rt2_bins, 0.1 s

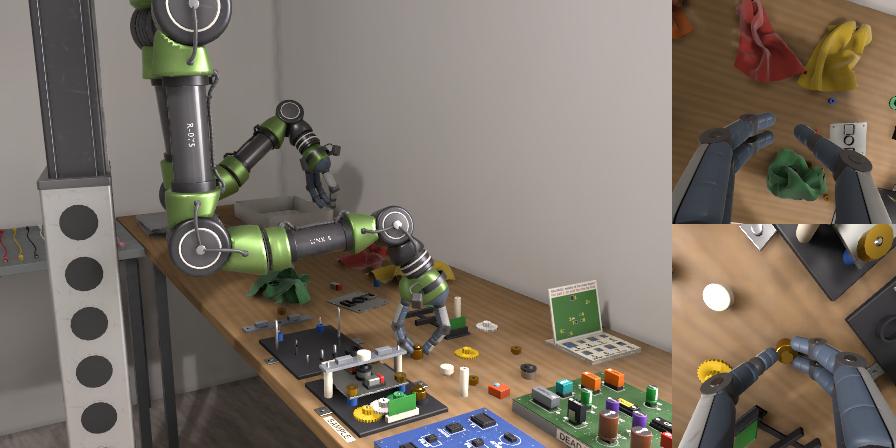R 463 -265 826, -5 3 -100, -86 50 6, 14, tips 0 -15 145, 12 16 147, -12 16 146. L 467 289 1005, 27 5 -96, 29 -96 3, 20, tips 0 20 146, 12 -18 147, -12 -18 147. Base. Camera -59 -1327 1330, 31 92 -22, 95 -32 -2

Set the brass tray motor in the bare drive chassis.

0 126 129 138 129 127 128 255 128 128 128 128 128 128 128 128 128 128 128 128 128 128 128 214 128 128 128 128 128 128 128 128 128 128 128 128
